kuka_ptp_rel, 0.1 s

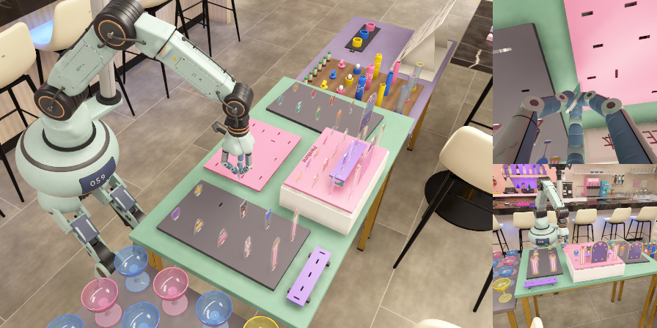R joints -22 27 91 -6 52 -30, 479 196 73, 1 -1 -100, 56 83 0, 0, tips 0 -9 146, 5 4 145, -5 4 145. Torso joints 190. Base. Camera 1061 -569 1019, -42 58 -69, 80 59 1

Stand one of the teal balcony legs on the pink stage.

PTP_REL {A1 -0.80, A2 0.27, A3 -0.28, A4 -0.17, A5 -0.08, A6 -3.02}
GRIP(38.7)
